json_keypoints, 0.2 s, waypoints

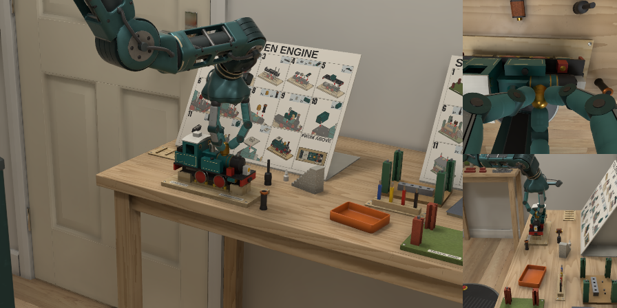R 517 5 914, -2 -1 -100, -28 -96 1, 13, tips 0 -15 151, 12 7 152, -13 7 152. Base. Camera -600 -1058 1433, 69 64 -33, 69 -73 2
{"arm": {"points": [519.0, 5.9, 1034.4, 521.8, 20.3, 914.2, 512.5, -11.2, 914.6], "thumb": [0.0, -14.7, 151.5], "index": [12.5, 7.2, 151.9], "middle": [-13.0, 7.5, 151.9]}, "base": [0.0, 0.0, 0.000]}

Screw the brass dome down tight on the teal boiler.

{"arm": {"points": [518.7, 5.9, 1034.3, 524.7, 12.9, 914.2, 511.0, -2.0, 914.4], "thumb": [0.0, -6.2, 147.5], "index": [0.7, 0.3, 145.5], "middle": [-0.6, -0.1, 145.0]}, "base": [0.2, 0.0, 0.000]}
